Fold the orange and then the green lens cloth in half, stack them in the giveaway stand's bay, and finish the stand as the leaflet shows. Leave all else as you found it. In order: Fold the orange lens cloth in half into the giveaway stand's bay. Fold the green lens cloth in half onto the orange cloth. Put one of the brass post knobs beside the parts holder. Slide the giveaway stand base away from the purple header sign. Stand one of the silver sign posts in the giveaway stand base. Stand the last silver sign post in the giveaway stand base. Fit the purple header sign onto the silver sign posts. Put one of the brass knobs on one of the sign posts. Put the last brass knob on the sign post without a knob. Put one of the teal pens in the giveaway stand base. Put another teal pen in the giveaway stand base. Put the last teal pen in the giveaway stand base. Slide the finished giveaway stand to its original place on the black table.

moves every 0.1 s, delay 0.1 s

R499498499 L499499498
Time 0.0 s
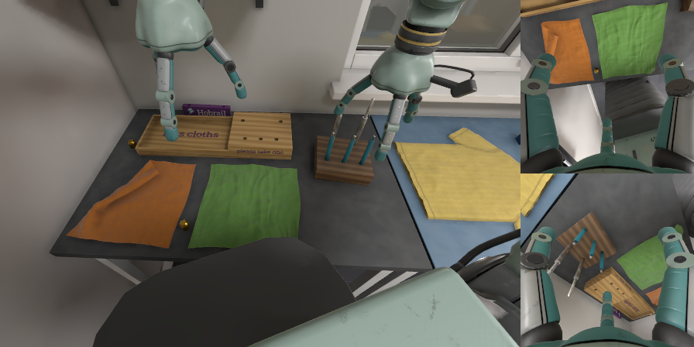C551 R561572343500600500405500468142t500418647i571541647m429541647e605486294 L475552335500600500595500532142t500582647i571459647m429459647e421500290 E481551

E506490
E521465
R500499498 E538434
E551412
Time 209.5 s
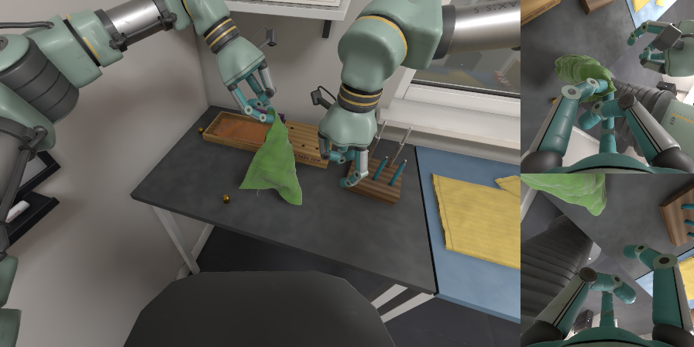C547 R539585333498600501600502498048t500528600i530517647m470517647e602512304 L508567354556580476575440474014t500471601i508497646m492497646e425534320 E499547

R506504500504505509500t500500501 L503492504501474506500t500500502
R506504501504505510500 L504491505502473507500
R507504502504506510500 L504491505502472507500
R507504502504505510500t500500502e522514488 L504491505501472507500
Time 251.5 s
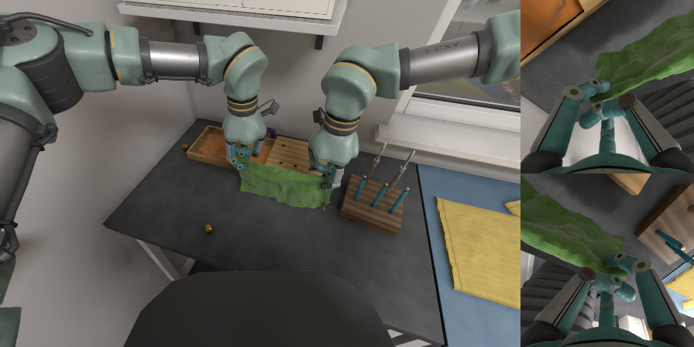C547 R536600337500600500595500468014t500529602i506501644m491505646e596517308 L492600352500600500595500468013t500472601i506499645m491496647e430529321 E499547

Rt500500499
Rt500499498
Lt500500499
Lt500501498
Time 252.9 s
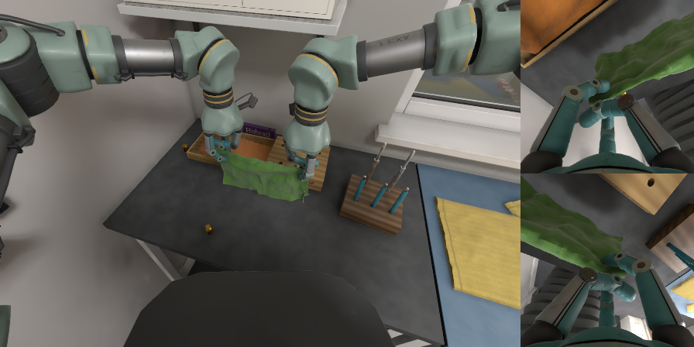C547 R522600345500600499595500468014t500528602i506501644m491505646e581518315 L477600360500600499595500468014t500471603i506499645m491496647e421529319 E499547

R437498531501501500500 L438497532
R438498530t500501501 L439498532501501500500
R446498533504501500500t500501502 L447498534504501499500
R459498536509501498500 L458498537508501498500t500500501
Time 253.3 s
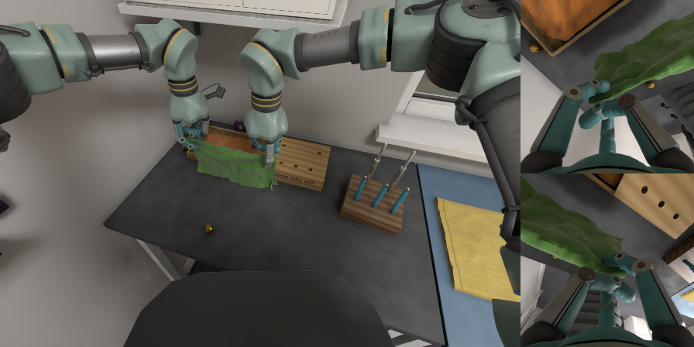C547 R501600356501600499594499467013t500528601i506501644m491505646e559522321 L457600371500600499594499467013t500472601i506499645m491496647e413530317 E499547

R477498543516501496500 L477498543515500496500t500499502
R496499548522500493500 L495498548522500494500
R510499553527500491500t500500499 L509499552527500492500
R518500555530500490500t500499498 L517500555529500490500
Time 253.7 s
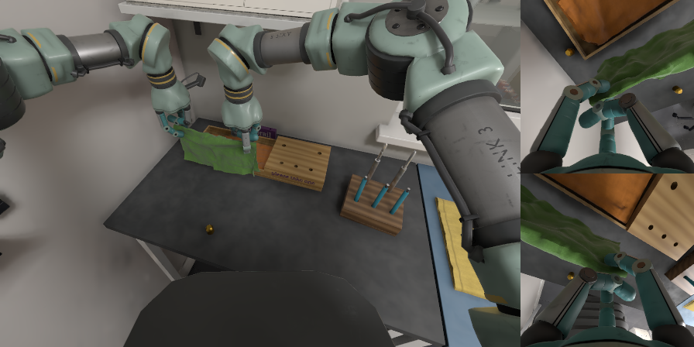C547 R491600370505599513594500466014t500529603i506501644m491505646e544524321 L447600386505599513594500467014t500472602i506499645m491496647e411533316 E499547

R520500555530500490500 L520500555530500490500t500500499
R520501555528500491500 L521501555529500490500t500501498
R519502554526499491500 L521502554527500491500
R520502553525499492500t500501501e491526506 L522502553525500491500
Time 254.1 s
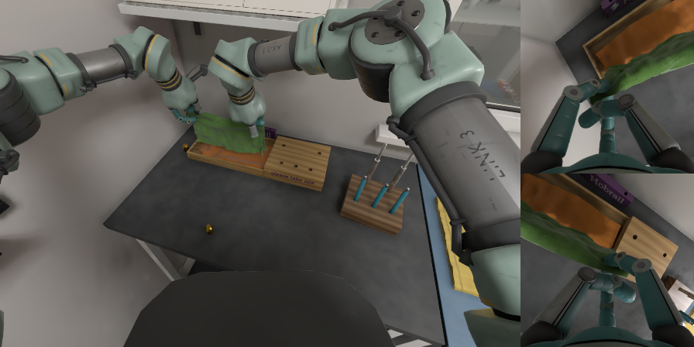C547 R497600389516589543594500466013t500528601i506501644m491504646e540525321 L453600405515589543594500466014t500472602i506499645m491496647e410541317 E499547

R519504548522499492500t500501502e494533507 L521505549522500492500
R517508541519500494500e496537507 L518508542520500493500t500500501
R512513530514500496500 L513513530515500495500t500499502
R507518517 L508518516
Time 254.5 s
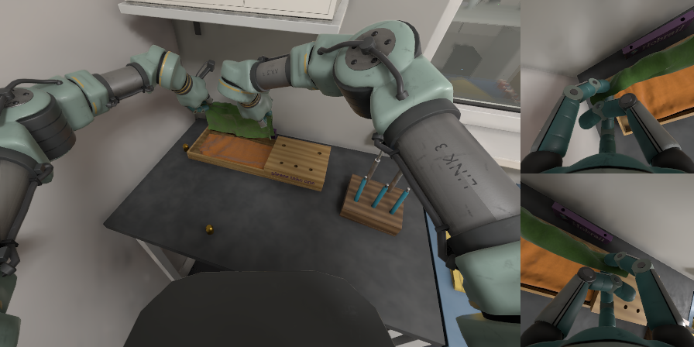C547 R504601407523573564594500466014t500529602i506501644m491504646e539533323 L459601422523574563594500466013t500472601i506499645m491496647e416551320 E499547

R503521503502500500500t500500499 L503521503502500500500
R499522492495500502500t500499498 L500522492495500502500
R497522484489500504500 L497521484489500504500t500500498
R495520479485500505500 L495521478485500505500t500501498
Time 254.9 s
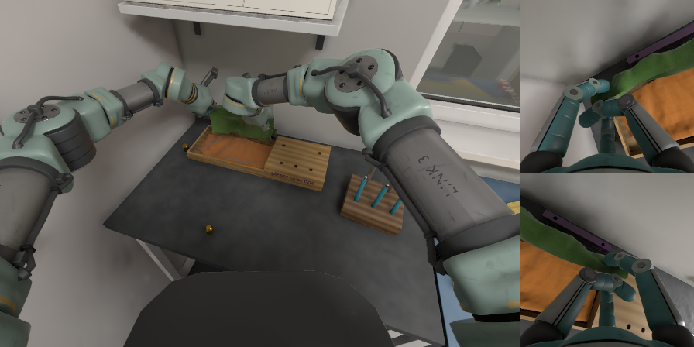C548 R507611409523570568595500468014t500528602i506501644m491504646e541543323 L462611425523570568595500468014t500471603i506499645m491496647e423560319 E499547

R494520476482500506500 L493520475482500506500
R492520474481500507500t500501501 L493519473481500507500
R492520474480500507500t500501502 L493519473480500507500
R492519474481500507500 L493518473480500507500t500500501
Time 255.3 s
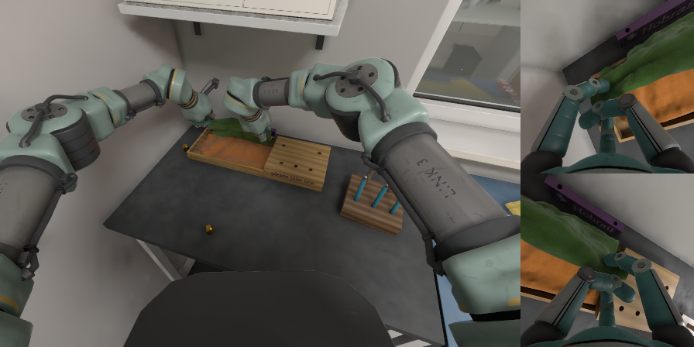C547 R502616403519582553594500466014t500528601i506501644m491504646e538543324 L458616419519582553594500466013t500472601i506499645m491496647e422557322 E499547

R493519474481500507500 L493518474481500507500t500499502
R493518475482500507500 L494517474482500507500
R494516478484500506500t500500499 L494515477484500506500
R495512482487500505500t500499498 L496511481487500505500
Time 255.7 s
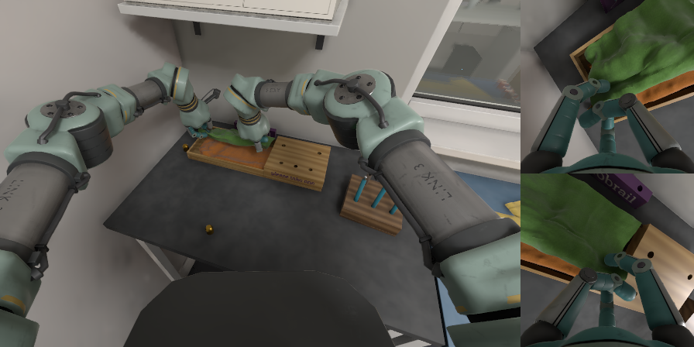C547 R499623395513593534594500466014t500529603i506501644m491504646e538547324 L455623411512593534594500466014t500472602i506499645m491496647e428556323 E499547

R497507487492500503500 L497507486491500503500t500500498
Lt500501498
R500500495498500501500
Rt500500501
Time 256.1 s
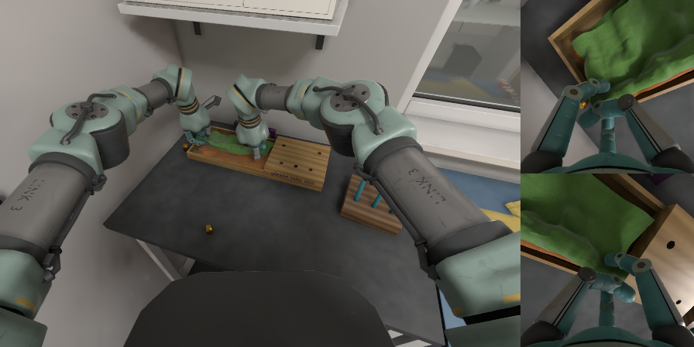C548 R500629389508597523595500467013t500528601i506501644m491504646e540553323 L456629405508597523595500467014t500472601i506499645m491496647e437560322 E499547

Rt500501502
Lt500500501
Lt500499502
hold
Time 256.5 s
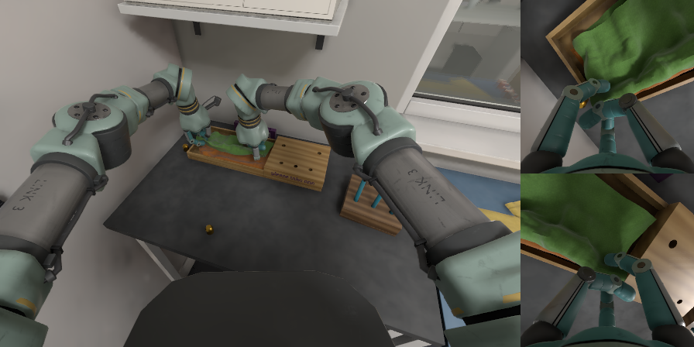C547 R497627390508597522594500466014t500528602i506501644m491504646e537551324 L453627406508597522594500466013t500472601i506499645m491496647e434558324 E499547

R503498498t500500499 L501498495
R504498498t500499498 L502497494
R504498498 Lt500500499
Lt500501498
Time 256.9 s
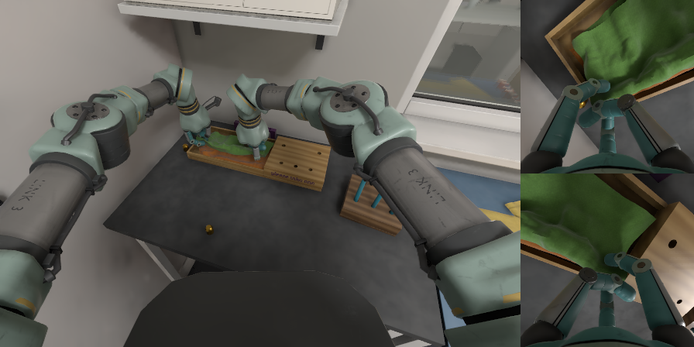C547 R498627390508597522594500466014t500528602i506501644m491504646e537551324 L454627406508597522594500466014t500471603i506499645m491496647e433558324 E499547

hold
Rt500500501 L501498496
Rt500501502
Lt500500501
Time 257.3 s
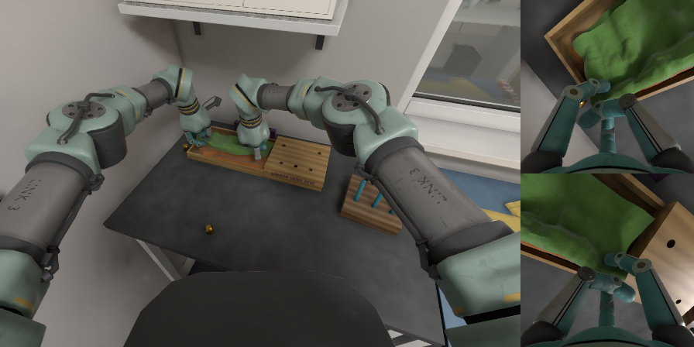C547 R498627390508597522594500466013t500528601i506501644m491504646e538550324 L454627406508597522594500466013t500472601i506499645m491496647e433557324 E499547

Lt500499502i501497502m492494499
hold
Rt500500499 Lm492494499
Rt500499498 Lm488493501
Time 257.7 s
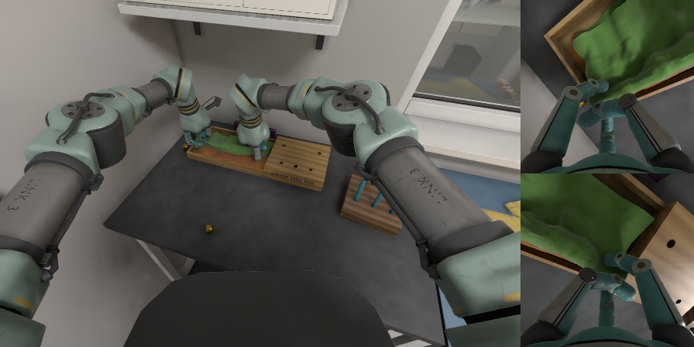C547 R498627390508597522594500466014t500529603i506501644m491504646e538550324 L454627406508597522594500466019t500471603i507497646m485492645e432557324 E499547

Lt500500499m487493501
Lt500501498m486492501
Lm487492501
Rt500500501 Lm491495500
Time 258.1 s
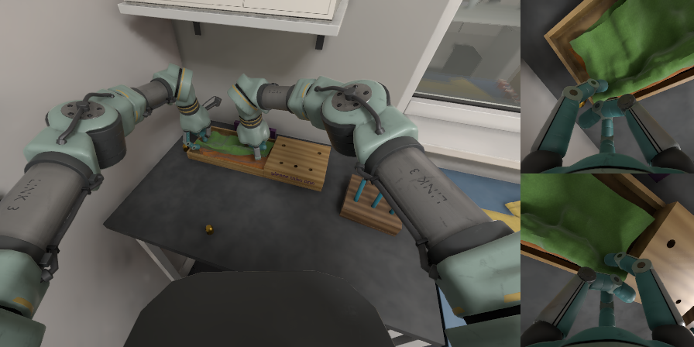C547 R498627390508597522594500466013t500528601i506501644m491504646e538550324 L454627406508597522594500466030t500472601i507496647m471484647e432557324 E499547

Rt500501502 Lt500500501
hold
hold
Lt500500501
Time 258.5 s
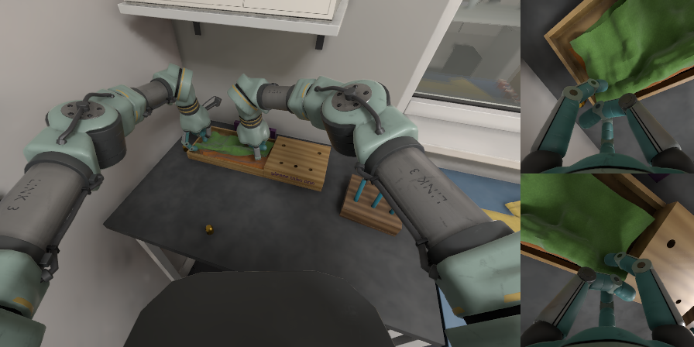C547 R498627390508597522594500466014t500529603i506501644m491504646e538550324 L454627406508597522594500466035t500472602i507496647m465480646e432557324 E499547

Rt500500499
Rt500499498
Ri501503502m497503500
Rm492506499
Rm491506499
Rt500500501m490506500
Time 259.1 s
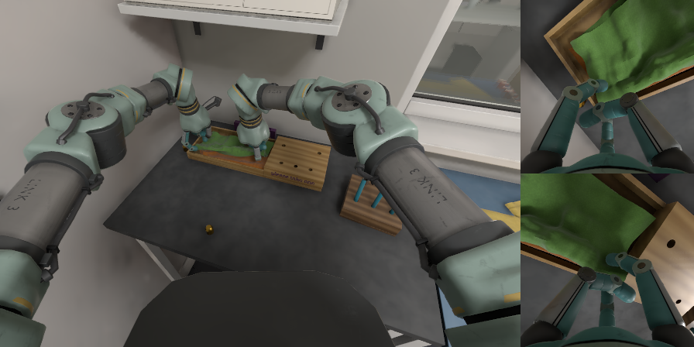C547 R498627390508597522594500466017t500528601i507503646m487508646e538550324 L454627406508597522594500466035t500472602i507496647m464480646e432557324 E499547

Rt500501502m487507501
Rm486508501
Rm486508501
Rm489506500
